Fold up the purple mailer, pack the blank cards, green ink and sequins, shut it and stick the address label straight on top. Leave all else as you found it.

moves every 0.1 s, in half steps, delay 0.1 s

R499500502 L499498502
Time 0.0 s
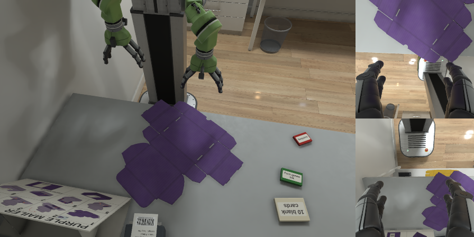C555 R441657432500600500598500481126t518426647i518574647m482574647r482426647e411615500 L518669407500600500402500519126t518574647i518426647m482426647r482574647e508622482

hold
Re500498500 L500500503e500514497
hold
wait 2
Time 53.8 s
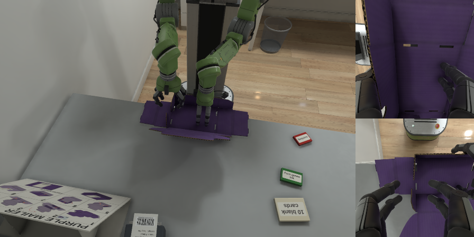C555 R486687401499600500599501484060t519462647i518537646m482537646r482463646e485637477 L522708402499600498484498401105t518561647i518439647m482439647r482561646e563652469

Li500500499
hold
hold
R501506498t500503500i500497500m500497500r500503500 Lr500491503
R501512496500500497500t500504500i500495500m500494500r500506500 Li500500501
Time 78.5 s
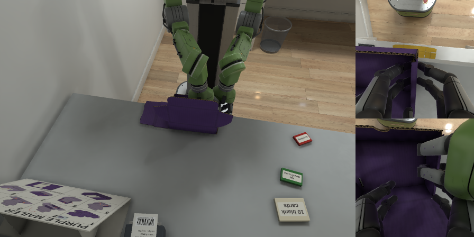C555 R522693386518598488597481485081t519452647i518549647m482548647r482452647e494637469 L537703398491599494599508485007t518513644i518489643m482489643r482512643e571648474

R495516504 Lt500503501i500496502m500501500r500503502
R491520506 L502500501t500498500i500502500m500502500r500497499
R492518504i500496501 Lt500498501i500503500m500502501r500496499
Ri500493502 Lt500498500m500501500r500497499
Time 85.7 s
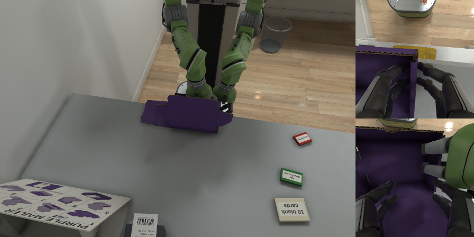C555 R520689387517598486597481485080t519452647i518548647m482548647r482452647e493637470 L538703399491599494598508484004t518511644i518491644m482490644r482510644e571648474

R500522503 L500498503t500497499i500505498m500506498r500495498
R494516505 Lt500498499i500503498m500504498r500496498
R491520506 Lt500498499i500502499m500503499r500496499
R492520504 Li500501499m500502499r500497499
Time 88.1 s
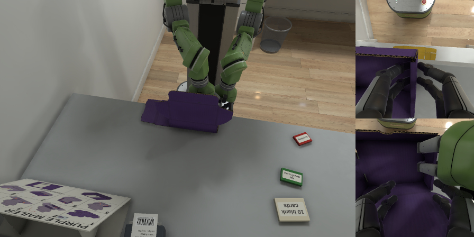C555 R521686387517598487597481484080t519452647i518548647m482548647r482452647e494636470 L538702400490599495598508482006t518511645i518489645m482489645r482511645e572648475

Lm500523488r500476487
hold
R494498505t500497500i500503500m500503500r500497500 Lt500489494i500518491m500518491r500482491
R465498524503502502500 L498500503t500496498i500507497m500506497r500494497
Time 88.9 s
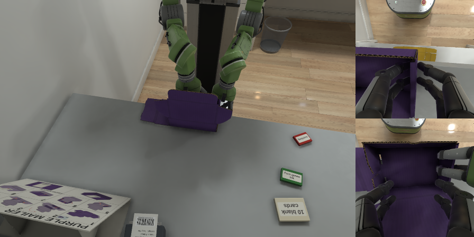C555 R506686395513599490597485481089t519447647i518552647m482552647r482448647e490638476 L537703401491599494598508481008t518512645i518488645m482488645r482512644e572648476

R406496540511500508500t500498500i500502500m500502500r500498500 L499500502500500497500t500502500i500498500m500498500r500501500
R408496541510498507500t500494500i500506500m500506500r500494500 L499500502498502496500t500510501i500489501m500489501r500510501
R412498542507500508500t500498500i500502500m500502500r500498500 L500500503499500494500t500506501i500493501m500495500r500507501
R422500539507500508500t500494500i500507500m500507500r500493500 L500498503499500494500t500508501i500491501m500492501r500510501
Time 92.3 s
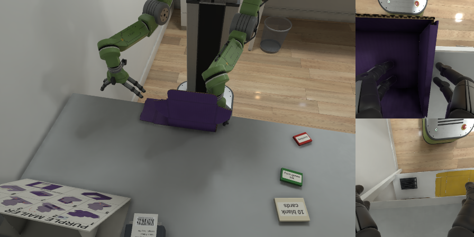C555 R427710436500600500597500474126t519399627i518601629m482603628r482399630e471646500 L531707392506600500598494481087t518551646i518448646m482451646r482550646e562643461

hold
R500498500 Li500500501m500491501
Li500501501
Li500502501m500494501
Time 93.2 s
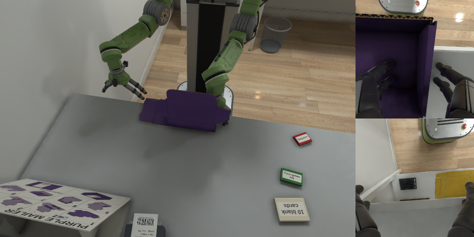C555 R429713436500600500597500474126t519399627i518601629m482603628r482399630e471647500 L531707392505600500598495481087t518551646i518448647m482446647r482550646e562643461

R526516494
R524480495 Li500503500m500499500
R521456491
R521450485501496498500t500501501i500499501m500499501r500501501 Lm500499501
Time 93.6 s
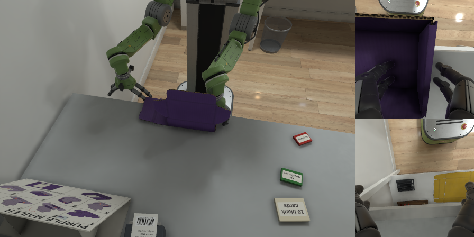C555 R434717434499600500597501475126t519399627i518601629m482602629r482399630e473648501 L531707392505600500598495481086t518551646i518449647m482447646r482550646e562643461

R524444468501492498500m500499501 Lm500500501
R530442452500490500500t500504503i500494505m500495504r500506505
R537452450497490500500t500506504i500490507m500492506r500510507 Lm500501501
R542470459493496500500m500492505r500509506
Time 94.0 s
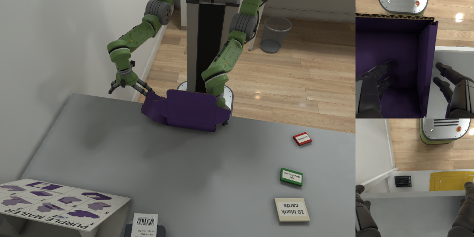C555 R439705428499600500598501480126t519400628i518600631m482599631r482401631e473645497 L531707392505600500598495481085t518551646i518450646m482447646r482550646e562643461

R546480467492500501500t500506504i500491505m500493504r500509505
R547482470492500501500t500505503i500493503m500494503r500507503 Lm500502501
R548486475t500510507i500488505m500488504r500512505
R547492480t500509506i500490504m500490503r500510504 Li500501500
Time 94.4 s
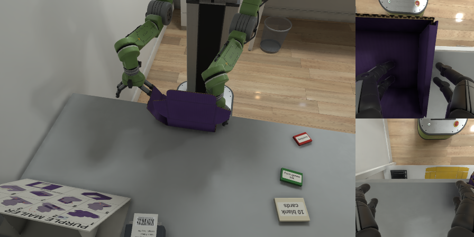C555 R450699419498600494598501481126t519409634i518586639m482587639r482414639e476644495 L531707392505600499598495481085t518551646i518450646m482447646r482550646e562643461

R547494483498500499500m500494502r500507503 Lm500503501
R547494487t500504502i500496502m500497501r500505502
R541492491t500507505i500500502m500499503r500500502 Li500500501
R536486494t500497500i500497504m500498504r500503504 Lm500504501
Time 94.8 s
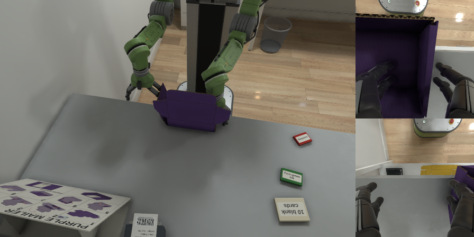C555 R460698415499600494598500481126t519418640i518577643m482577642r482423643e478644494 L530707392505600499598495481085t518551646i518450646m482448646r482550646e562643461

R526474494t500498500
R515462496t500503503i500499502r500502502 Li500499500
R510458500t500512506i500496501m500497501r500504502 Lm500505501
R510456500t500503502i500496501m500496501
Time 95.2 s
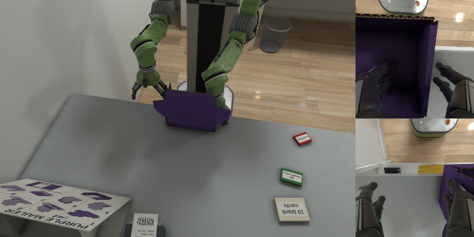C555 R465693414499600494598500481126t519418642i518574647m482574647r482424646e479643493 L530707392505600500598495481084t518551646i518450647m482448647r482550646e562643461

R511456498t500504501i500489502m500490502r500510503
R512456497t500505502i500486503m500487503r500514504 Lm500506501
R520468497500500497500t500508503i500486502m500487502r500514503 Li500498500
R527484497499500494500t500509504i500489501m500488501r500512502
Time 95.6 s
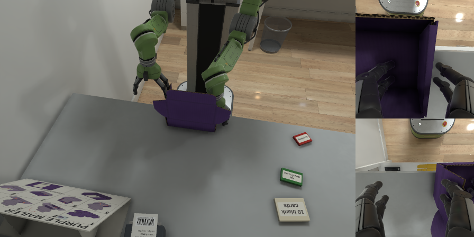C555 R467682414499600493598500481116t519428646i518560650m482561650r482436649e480639492 L530707392505600500598495481084t518551646i518450647m482448647r482550646e562643461

R531492495499500494500t500507503i500493499r500508500 Lm500507501
R532496494499500494500t500506502i500495499m500494499r500506500
R531502495499500492500t500505500i500497499m500495499r500505499e502496497 Li500497500e497502498
R528508496498500489500t500505500i500497499m500495499r500505499 Lm500508501
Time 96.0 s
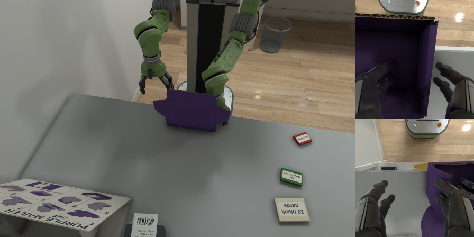C555 R474681413503600493598495481096t519437650i518548649m482550650r482447650e481639491 L530707392505600500598495481084t518551646i518450647m482448647r482550646e562643461

R525510496498500489500t500506499i500496499m500494499r500506499
R525512496497498490500t500507498i500494498m500493498r500507498
R525512496497500490500t500509498i500493498m500492498r500509498 Li500497500
R525514496499500492500t500511498i500491498m500490498r500511497 Lm500509501
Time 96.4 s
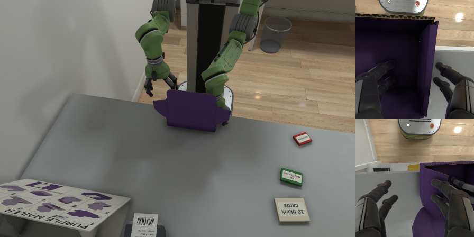C555 R479683412510599491598488482082t519444649i518542648m482543648r482454649e481640491 L530707392505600500598495481085t518551646i518450647m482448646r482550646e562643461

R522514497499500492500t500512499i500493499m500491499r500512498
R521516498499500492500t500500499i500506500m500504500r500499499 Li500496500
R518516499498500493500t500502500
R518516499498500493500t500502500i500503501m500501500r500501500 Lm500509501
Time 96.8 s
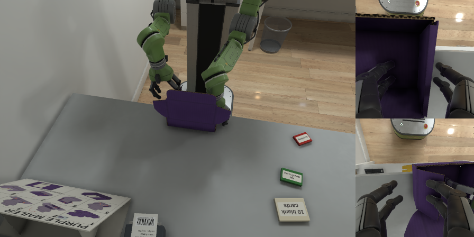C555 R484686411517598491597481482060t519456647i518532646m482534646r482465646e481642492 L530707392505600500598495481085t518551646i518450647m482448647r482550646e562643461

R518516496498500493500t500507499i500495500m500493499r500509499
R520516497499500494500t500508499i500488499m500484498r500516498 Lm500508501
R517516497t500508499i500488498m500485498r500514498
R516516499t500508499i500488498m500487498r500512498
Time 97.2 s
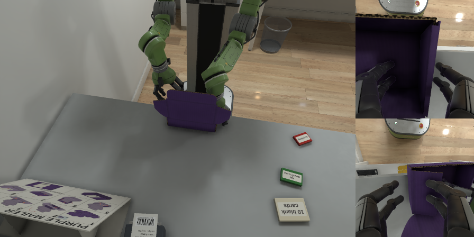C555 R488689410522597490596476483053t519461646i518529645m482530646r482470645e481643492 L530707392505600500598495481086t518551646i518449647m482449647r482550646e562643461

R513514499499500502500t500508499i500492499r500508499
R510512500499500504500t500507499i500491499m500493499r500508499 Li500498500
R502510501500500507500t500506500
R498510503503500510500t500505500i500491499m500493499r500508499
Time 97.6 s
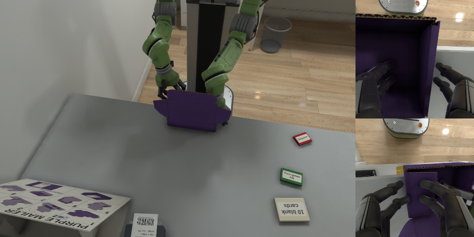C555 R490692410521597489596478482030t519472645i518518643m482516644r482481644e482644492 L530707392505600499598495481086t518551646i518448647m482449647r482550646e562643461

R496508502503500512500t500504500i500494500r500507500
R496508502502500511500t500505499i500494499m500495499r500507499 Li500499500
R499516502503500512500t500505499r500506499
R500528500504500515500t500498502i500510503m500512504r500490503
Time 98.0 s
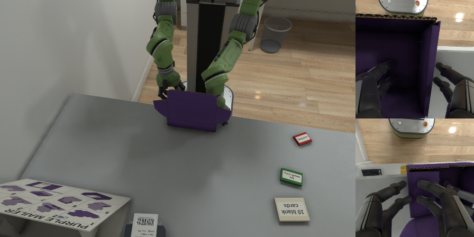C555 R489692410514599490597484482021t519477645i518513643m482511643r482486643e483644492 L530707392505600500598495481087t518551646i518448647m482449647r482550646e562643461

R503538502504498515500t500499502i500512504r500487505
R503546502503498512500i500514505r500484507
R503556502505500511500i500511504r500481510 Li500500499
R503566502507500510500i500508502r500479511 L504512501m500504500
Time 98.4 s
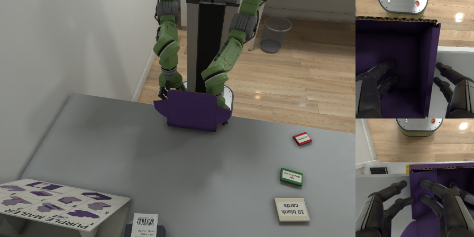C555 R489694410503599490598495482028t519477646i518521646m482521646r482489638e484644491 L531707393506600499598494481087t518551646i518448647m482452647r482550646e562643461

R505566504i500504501r500477513 Li500501500
R505562504i500501501r500474516 Lm500502500
R502560504511498498500i500499501r500473517 Lm500500501
R500506490502500501500t500498500i500499500m500502500r500470517 L500506490502500501500m500499501
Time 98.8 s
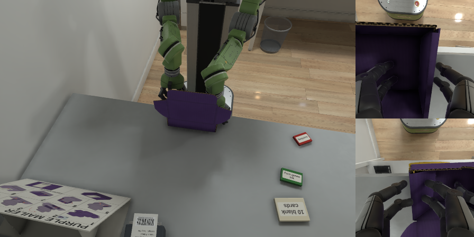C555 R489696410498599489598500481036t519477646i518529648m482522647r482488634e485645491 L531707393506600499598494481086t518551646i518448646m482454646r482550646e562643461

Ri500498500 Li500501500
Ri500497499r500482507 Lm500498500
Ri500497499r500508498 Lm500498500
Rr500514496 Lm500497500
